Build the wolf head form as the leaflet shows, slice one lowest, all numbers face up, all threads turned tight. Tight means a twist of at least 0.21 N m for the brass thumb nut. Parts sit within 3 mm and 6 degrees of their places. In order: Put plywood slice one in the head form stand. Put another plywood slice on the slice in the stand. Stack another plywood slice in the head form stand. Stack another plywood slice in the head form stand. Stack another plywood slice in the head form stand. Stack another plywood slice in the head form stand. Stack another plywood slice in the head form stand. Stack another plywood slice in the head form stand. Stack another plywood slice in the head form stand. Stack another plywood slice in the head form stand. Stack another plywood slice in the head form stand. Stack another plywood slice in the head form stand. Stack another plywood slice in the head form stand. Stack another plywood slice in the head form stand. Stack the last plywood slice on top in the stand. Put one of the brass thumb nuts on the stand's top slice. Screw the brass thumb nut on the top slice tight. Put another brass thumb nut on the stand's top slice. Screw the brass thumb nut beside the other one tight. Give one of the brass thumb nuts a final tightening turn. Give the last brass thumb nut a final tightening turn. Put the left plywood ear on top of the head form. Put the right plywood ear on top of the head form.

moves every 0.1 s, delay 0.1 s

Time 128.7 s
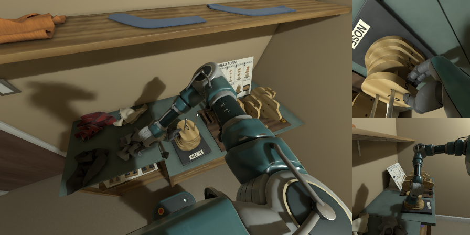C553 R503647336579520558471596506011t514534624i524559625m506561625r490543556l478542551e527560332 E480553

R497503498497500505500t499499500i500501500m500501500e515505501
R498502498496499505500t500501500i500500499m500499500
R498501499496499505500t500501500i500500499m500499500e513503500
R497500499497500505500t500498499i500503500m500502499
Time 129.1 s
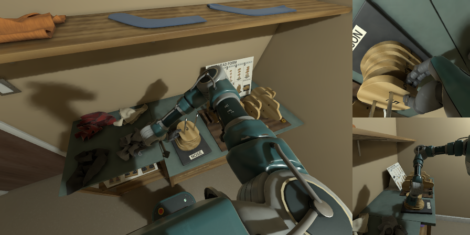C553 R502649336577528557465594501015t513532624i524560625m507563626r490543556l478542551e531562332 E480553

R497499498497500505500
R498499499496500505500t500498499m500502499
R498500499496500505500t500499500
R498500499496500505500
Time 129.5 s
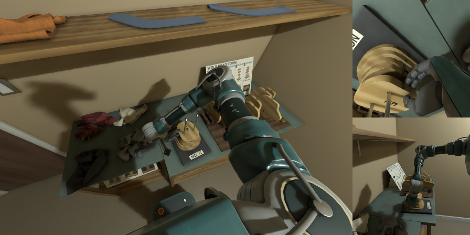C553 R501650336574537555458591496020t513530623i524563625m507566625r490543556l478542551e536562332 E480553

R498500499497500505500m500499500
R498501499497500505500
R498501498496500504500
R497501498496500505500t502501501m500498500r500497510l501498508
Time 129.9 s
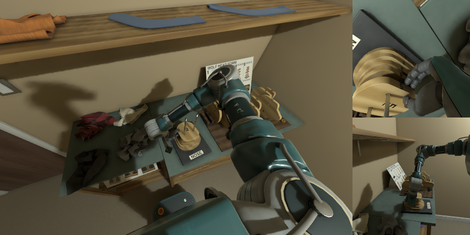C553 R500651336571546553451587491020t513530624i524563625m507565625r490543556l478542551e540562332 E480553

R498501499496500505500t503503500i500499500m500498499
R499501499496500505500t502501500m500499500
R499501499497500505500t501505499i500498500m499498500
R499501499497500504500t501510498i499496499m499495499r500500498l500500498
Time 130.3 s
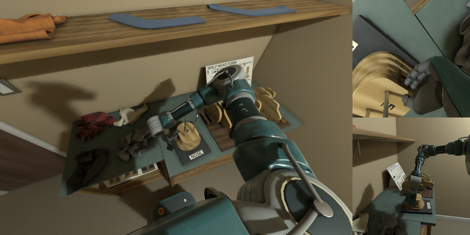C553 R499652336568554550445582486016t515531624i524562625m507563625r490540565l479539559e545561332 E480553

R499500499498500503500t500498500i500501500m500501500r500500501l500500501
Rt500496501m500502500r500500501
hold
Rt500498501
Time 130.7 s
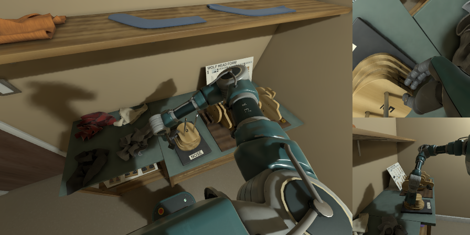C553 R499652336566557549442580484016t515532624i524563625m506563625r490540566l479539560e548561332 E480553

R499499498t500496500i500503500m500503500
R495491496t500495500i500504500m500504500
R491481495
R490470495499500503500
R492462496497500506500e514478499
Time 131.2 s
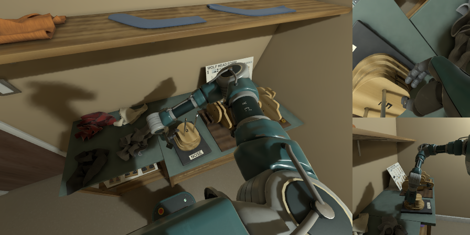C553 R497648335566557549442580484024t515527624i524566625m506567625r490540566l479539560e547559332 E480553

R495454497496500509500e524473497
R496449498495500511500
R496447498495500512500
R496446498495500512500
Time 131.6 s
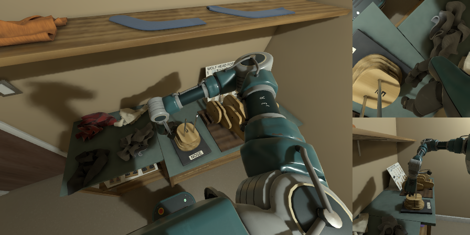C553 R494628334556570545431569479025t515527624i524567625m506567625r490540566l479539560e556550331 E480553

R495447498495500512500e529478488
R493449499495500513500e528480487
R491456501494499514500
R489466503493499516500
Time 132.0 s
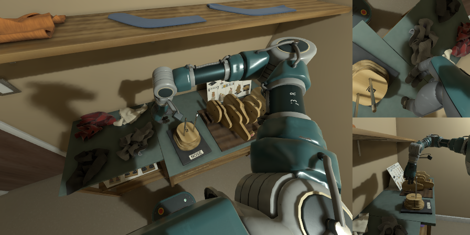C553 R491605334540582540419552474025t515527624i524567625m506567625r490540566l479539560e569539326 E480553

R487479505493500516500
R485488507493500516500
R484493507493499516500
R484494507493499517500
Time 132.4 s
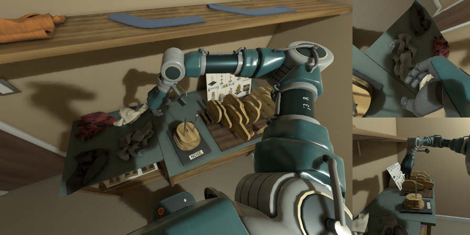C553 R485597336518593531409528469025t515527624i524567625m506567625r490540566l479539560e576541322 E480553

R485498509493500517500
R485503514493500517500t500497500i500503500m500503500
R485514522494500517500t500496500i500504500m500504500e503521499
R485523530494500516500e499524501
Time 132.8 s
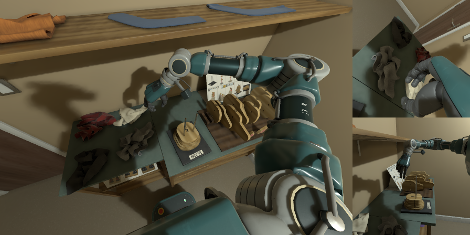C553 R477597342494598521406502467028t515525624i524568625m506569625r490540566l479539560e580547321 E480553

R488531534494499514500
R489534535495499513500
R490536535496500512500
R490535535496500511500
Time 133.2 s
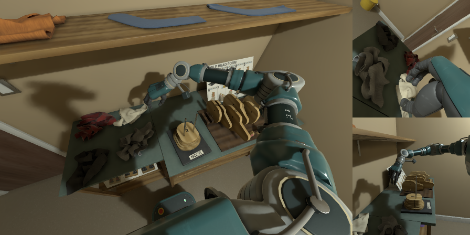C553 R472611356474596512408480467033t515523624i524571625m506571625r490540566l479539560e577559322 E480553

R491534533497500511500
R491532531497500510500e474531503
R493526525498500508500e475524503
R494518518499499506500
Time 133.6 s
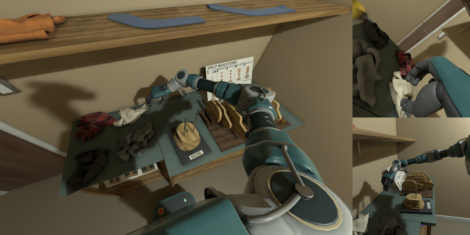C553 R468624369462592507412466468033t515523624i524571625m506571625r490540566l479539560e567574324 E480553

R497510509499500504500
hold
hold
hold
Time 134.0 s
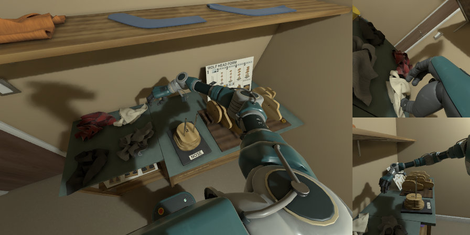C553 R467629374455589505414459469033t515523624i524571625m506571625r490540566l479539560e562579324 E480553

hold
B500498500
B499494500
B498489500
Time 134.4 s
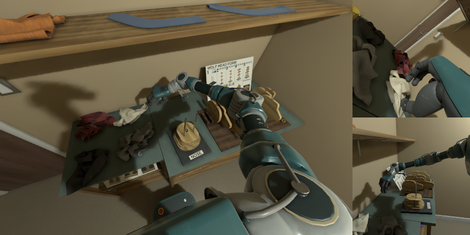C553 R467629375456590506414459469033t515523624i524571625m506571625r490540566l479539560e562579324 E480553

B497484500
B496480500
B496476500
B495472500
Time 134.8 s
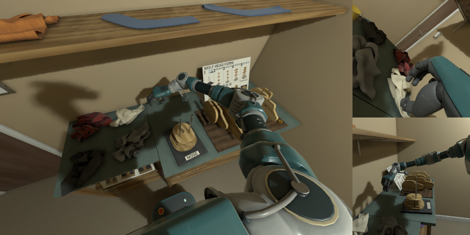C553 R467629375456589506414459469033t515523624i524571625m506571625r490540566l479539560e561579324 E480553

B495468500
B494464501
B493461501
B492458500
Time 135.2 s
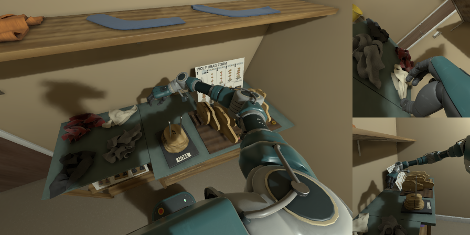C553 R467629375456590506414459469033t515523624i524571625m506571625r490540566l479539560e560579324 E480553

B492456500
B492453500
B492451500
B491449500
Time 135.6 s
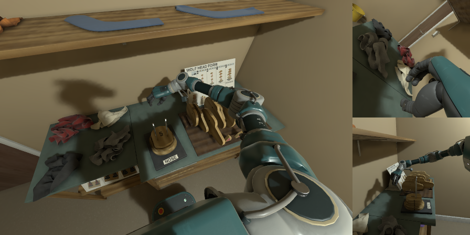C553 R467629375456590506414459469033t515523624i524571625m506571625r490540566l479539560e562579324 E480553

B491447500
B490446501
B490445501
B490445500
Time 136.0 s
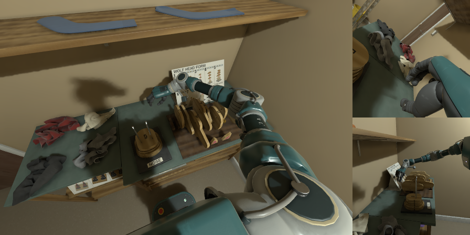C553 R467629375456589506414459469033t515523624i524571625m506571625r490540566l479539560e562579324 E480553

B491445500
B491445500
B491446501
B491447500
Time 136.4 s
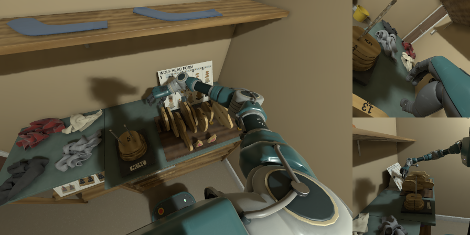C553 R467629375456590506414459469033t515523624i524571625m506571625r490540566l479539560e559579323 E480553

B491449500
B491450500
B491452501
B492455501
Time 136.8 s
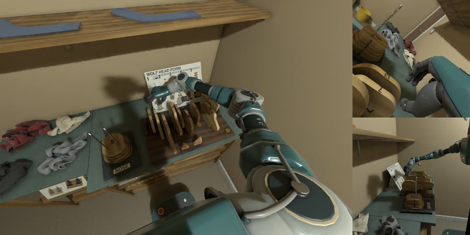C553 R467629374456589506414459469033t515523624i524571625m506571625r490540566l479539560e559579324 E480553

B493458500
B493461500
B493464500
B494467500
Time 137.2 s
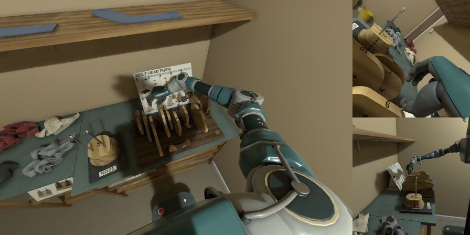C553 R467629374456589506414459469033t515523624i524571625m506571625r490540566l479539560e561579324 E480553

B495471500
B496476500
B497480500
B497484500
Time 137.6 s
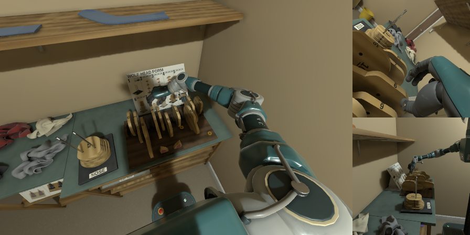C553 R466629374456589506414459469033t515523624i524571625m506571625r490540566l479539560e561579324 E480553

B498488501
B499493500
hold
hold
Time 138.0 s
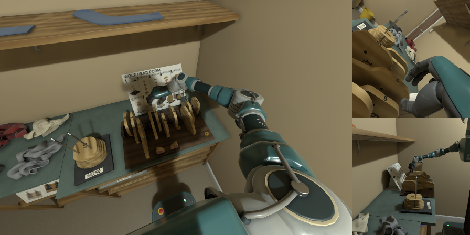C553 R466629374456589506414459469033t515523624i524571625m506571625r490540566l479539560e561579324 E480553

hold
hold
hold
R501507498
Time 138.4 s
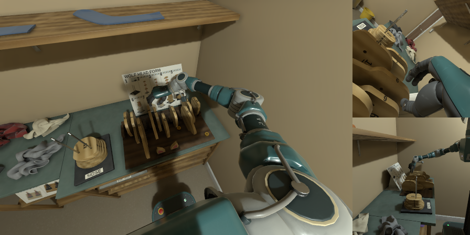C553 R467629375456590506414459469033t515523624i524571625m506571625r490540566l479539560e562579324 E480553

R502515498
R501520498
R500520499
R499520499
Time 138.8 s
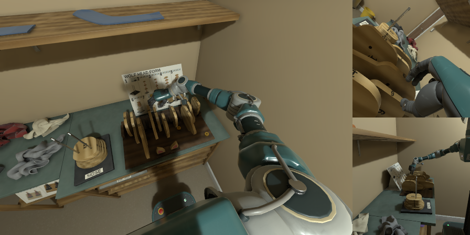C553 R468635374456590505414459469033t515523624i524571625m506571625r490540566l479539560e561582323 E480553

R499519499
R500520498
R500519498501501500500t500503500i500498500m500498500
R499512498t500505500i500496500m500496500
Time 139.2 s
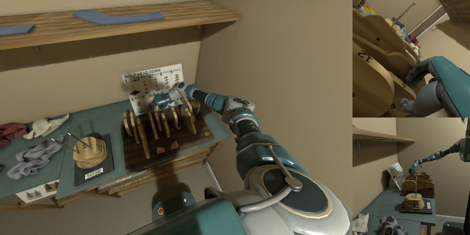C553 R468644374456589506414459469033t515523624i524571625m506571625r490540566l479539560e558587322 E480553

R498504498t500505500e496501501
R497501498500500500500t500504500i500496500m500496500e496498502
Rt500504500i500496500m500496500
R498500498i500496500m500496500
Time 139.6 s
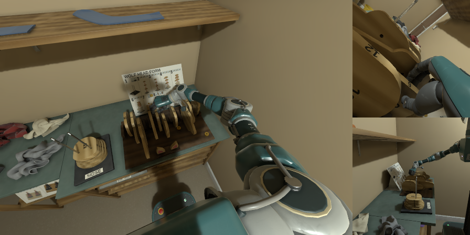C553 R467647374456589506414459469023t515528624i524566625m506566625r490540566l479539560e556588322 E480553

R498500498t500503500i500496500m500496500
R498501498t500503500i500496500m500496500
R498501498t500501500i500496500m501500500
R498500498t500499500i500495500m500501500
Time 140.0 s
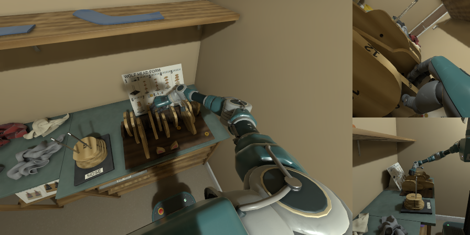C553 R466647374456589506414459469016t515531624i524561625m506562625r490540566l479539560e556588322 E480553

Rt500505499i500499499m500497499l500500499
Rt501513496i499496498m499493498r500500497l500500497
Rt502520493i498493497m500491496
Rt502520493i498492497m500491496r500500497l501500497
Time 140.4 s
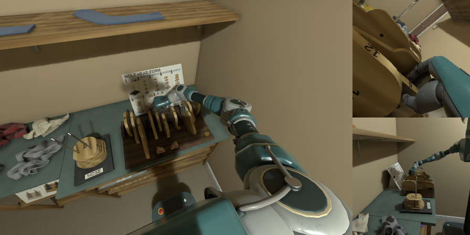C553 R466647374456589506414459469014t515532624i524560625m506561625r490540564l479539558e556588322 E480553

Ri498491497r500500497l501501498
Rt502518494l501501498
Ri499491497r500500497l500500498
Rl500500498
Rm499491496r500501497l500500498
hold
Rr500501498l500501498
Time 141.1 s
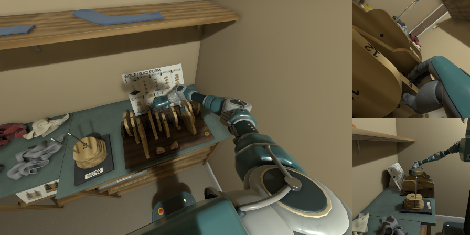C553 R466647374456590506414460469013t515533624i524560625m507561625r490540559l479540554e556588322 E480553

hold
Rt503518494r500501498
R499498498
hold
Rr499501499l500501499
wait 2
R499489498
